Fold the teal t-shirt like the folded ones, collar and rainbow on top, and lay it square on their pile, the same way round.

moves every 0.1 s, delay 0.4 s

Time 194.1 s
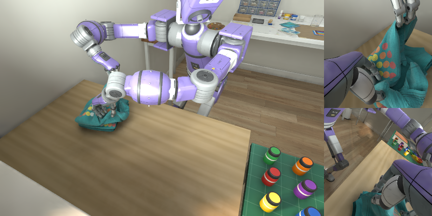C542 R442619430502600500592498461000t514533624i521548625m505549627r487548622e422590506 L441636390501600503590500455027t515474624i521431625m504431625r487431621e534593379

R496495494500500499500 L504487498499498501500e506489496
R495495494 L504488499499498501500
R495494493499500499500e500495493 L506491499499497500500
R496494492499500499500 L507493499499497501500
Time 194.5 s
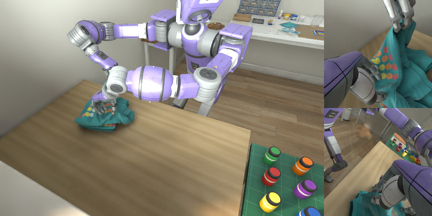C542 R441618428503600499592497461000t514533624i521548625m505549627r487548622e422590505 L442631390500600501591500458028t515475624i521431625m504431625r487431621e535591378

R496494492499500498500 L510494501499497502500
R496494491 L513494502500496502500
R496493491499500499500 L516494505500496501500
R496493491499500499500 L517494507500496502500
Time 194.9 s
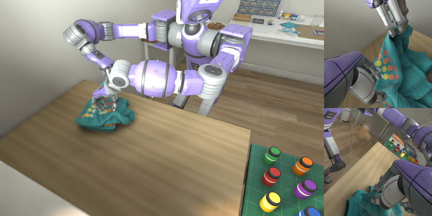C542 R439615425505600498592495461000t514533624i521548625m505549627r487548622e422589502 L444626389499600499592500461028t515475624i521431625m504431625r487431621e538587377

R497494490499500498500 L518495509500495502500
R497494490 L519497509500495502500
R497494490500500499500 L517498510500495502500
R497494490499500498500 L515498511501495502500
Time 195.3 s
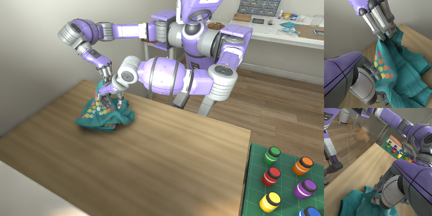C542 R437612421507600497592492461000t514533624i521548625m505549627r487548622e422588496 L451624391496600499594503467028t515475624i521431625m504431625r487431621e548585372

R497494490 L512498512500495502500e512494497
R497494491499500499500 L510500512500495502500e510493498
R498494491499500499500 L509501512500495502500
R498494490499501498500 L508501511500495502500
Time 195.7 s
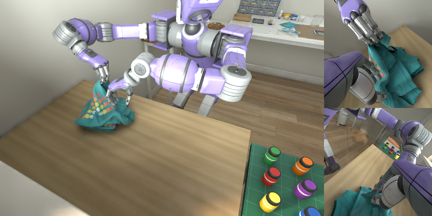C542 R436610417510599496592490461000t514533624i521548625m505549627r487548622e423587492 L458622395493600498596506474028t515475624i521431625m504431625r487431621e554584370

R498495491 L507502511499496502500
R498495491499500499500 L507502511499496502500
R499495492 L507502511500496501500
R499496493500500499500 L506503511500496501500
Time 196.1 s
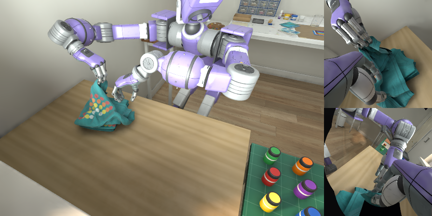C542 R435607413512599495591487462000t514533624i521548625m505549627r487548622e424586488 L462622400490599497598509481028t515475624i521431625m504431625r487431621e559581369

R499497493500500498500 L505503511499496502500
R499497493 L504503509499496502500
R499497494 L503503508500497501500
R500497495499500500500 L502502508500498501500
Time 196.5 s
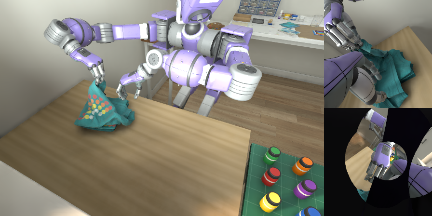C542 R434605409514599494591484462000t514533624i521548625m505549627r487548622e425585482 L465623406487599495599512488028t515475624i521431625m504431625r487431621e561581368

L501501505e498496501
L500501502500499500500e500496500
R500500500 L500500500e500499500
hold
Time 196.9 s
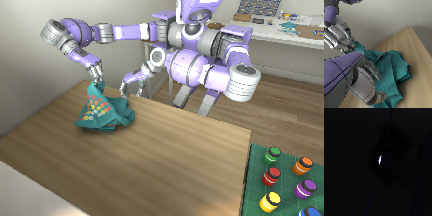C542 R434604406516599494591483462000t514533624i521548625m505549627r487548622e426584480 L466624409485599494599514493028t515475624i521431625m504431625r487431621e561582368

hold
hold
hold
hold
R500499499 L498500502500498500500t500499500i500501500m500501500r500501500
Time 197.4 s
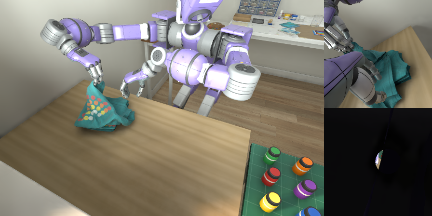C542 R434603406516598493591483462000t514533624i521548625m505549627r487548622e426584479 L466625410485599494599514494028t515475624i521431625m504431625r487431621e560581369

R500499498 L496500504500496500500
R500499498 L494500505500494500500
R501499498 L493500506501493500500
R501499497 L493501507501492500500
R501499497501500500500 L492501507500492500500
R501498497 L491501507500491500500
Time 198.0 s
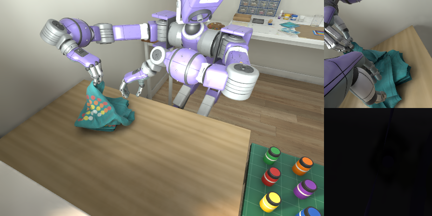C542 R434603405516598493591483462000t514533624i521548625m505549627r487548622e426584479 L465625410485599493599514497027t515474624i521432625m504432625r487431621e559581369

R501498496500500501500 L490501507501490500500
R501498496 L490501508501490500500
R501499496 L490501509500490500500
R501499496501500501500 L489502509500489500500
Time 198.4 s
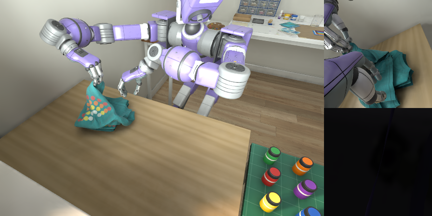C542 R435603404516599494591483462000t514533624i521548625m505549627r487548622e427584477 L462625413486599493599514508026t515474624i521432625m504432625r487431621e552581371

R501498496 L489503509501488500500e478497512
R501498496e502494497 L490503508501489500500e479495513
R502498496500500501500 L489502509500489500500e478499514
R502498496 L489502509500488500500e478499515
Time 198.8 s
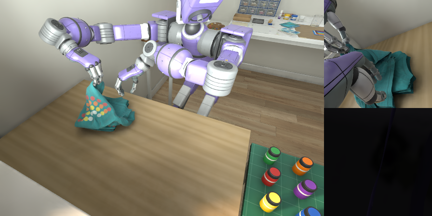C542 R435602403515599494591484462000t514533624i521548625m505549627r487548622e427583475 L458625416488599492596514523026t515474624i521432625m504432625r487431621e544581374

R501499496500501501500 L489503508501488500500
R501498495 L489504507500489501500
R501498495501500501500 L489505507500489501500
R501498496 L488505505501489501500
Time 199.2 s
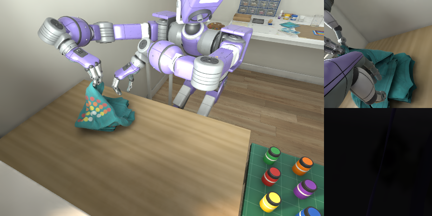C542 R436601401514599495591485462000t514533624i521548625m505549627r487548622e428581474 L453627420489599491591514540026t515474624i521432625m504432625r487431621e534580380

R502498496500500501500 L487505504501489500500
R502498496500500502500 L487506503500489500500
R501498496 L487506502500490501500
R501499496 L488506500500491501500
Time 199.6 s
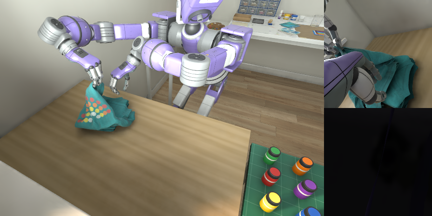C542 R436600399512599496591487461000t514533624i521548625m505549627r487548622e429580471 L448628424490599490581514557026t515474624i521432625m504432625r487432621e524581388

R501499497501500501500 L488506500500491501500
R501499497 L489507500500492501500
R501499497500500501500 L490506500501492501500
R501499497500500501500 L491505499501493500500
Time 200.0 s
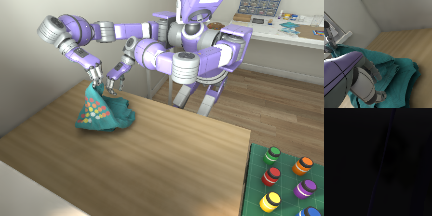C542 R437600397511599496591489461000t514533624i521548625m505549627r487548622e430579470 L443631425492599489572514568026t515474624i521432625m504432625r487432621e519583393

R501499498 L491505499500494500500
R501499498 L492505499500495501500
R501499498500500501500 L494504500500496501500e495498508
L497502499e496499505
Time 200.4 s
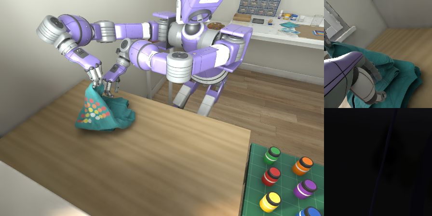C542 R437599396509599496592490461000t514533624i521548625m505549627r487548622e431578468 L437634424492599489561514578026t515474624i521432625m504432625r487432621e513586399

R500500500 L499500500500499500500e498501502
hold
hold
L500500500
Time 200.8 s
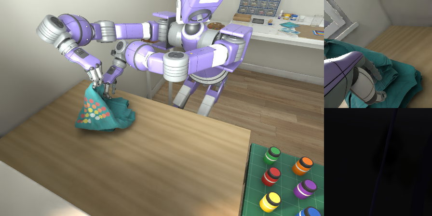C542 R437599395508600497592491461000t514533624i521548625m505549627r487548622e432577467 L434635424492599488556514582026t515474624i521432625m504432625r487432621e511586402

hold
hold
hold
hold
